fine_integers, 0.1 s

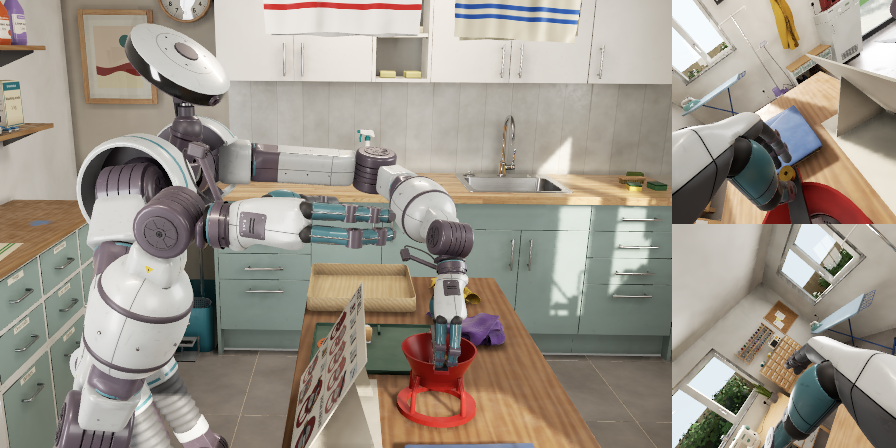R 549 -599 1395, 79 61 -6, 61 -79 3, 119, tips 21 -14 152, 30 130 154, 6 130 155. L 701 -169 985, -1 1 -100, -15 99 1, 30, tips 22 -33 153, 33 -83 155, 9 -83 154. Base. Camera 640 -1474 1612, -13 96 -26, 99 13 1
54851,-59871,139459,-19040,-6776,-18137,11900,2130,-1356,15192,2994,12956,15361,574,13024,15452,70084,-16890,98469,2358,-31198,-124,2957,2183,-3318,15302,3322,-8322,15477,943,-8307,15416,0,0,0

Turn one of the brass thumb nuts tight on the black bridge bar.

54872,-59886,139357,-19055,-6762,-18122,11900,2125,-1353,15192,2996,12954,15362,572,13023,15453,69960,-16941,98369,6289,-30713,-22,3022,2185,-3217,15302,3320,-8326,15475,940,-8259,15403,-2,-2,2
